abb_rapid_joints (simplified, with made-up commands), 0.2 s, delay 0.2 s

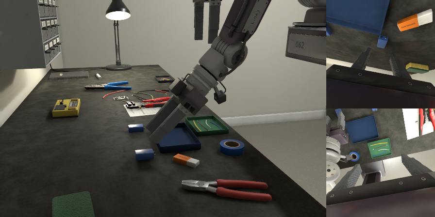R joints 10 14 117 0 49 -10, 371 -246 276, 0 0 -100, 0 -100 0, 110. L joints -40 69 88 64 -29 -29, 552 -79 69, 69 -1 -72, 0 100 -1, 54. Torso joints 742. Camera 666 584 344, -19 -93 -31, -98 20 -1
T_ROB_R: MoveAbsJ [10.5,14.3,116.6,0.0,49.2,-10.5], v10, fine, tool0;
T_ROB_R: g_MoveTo 110.0;
T_ROB_L: MoveAbsJ [-40.2,69.4,88.0,63.7,-29.2,-28.7], v10, fine, tool0;
T_ROB_L: g_MoveTo 54.0;
Set_torso [741.6];

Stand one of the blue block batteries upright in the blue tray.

T_ROB_R: MoveAbsJ [10.5,14.3,116.5,0.0,49.2,-10.5], v10, fine, tool0;
T_ROB_L: MoveAbsJ [-41.0,70.8,86.5,65.3,-31.0,-29.8], v40, fine, tool0;
